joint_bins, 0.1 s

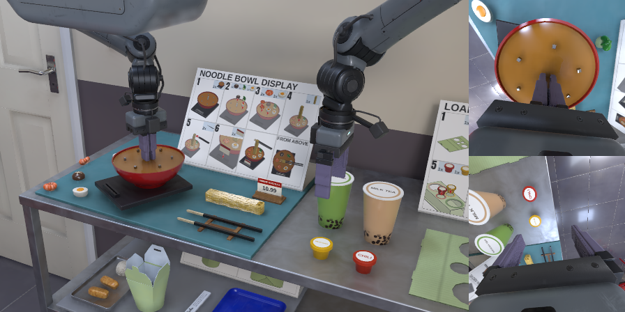R joints 86 63 -132 127 -52 -27 51, 267 -305 1078, 0 0 -100, -100 -7 0, 94. L joints 50 47 -93 101 -61 -33 24, 338 231 984, 0 0 -100, 92 -39 0, 8. Torso joints 716. Base. Camera -658 -633 1556, 78 47 -40, 52 -86 1

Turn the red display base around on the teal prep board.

128 128 128 128 128 128 128 255 126 128 131 127 127 129 141 0 128 128 128 128
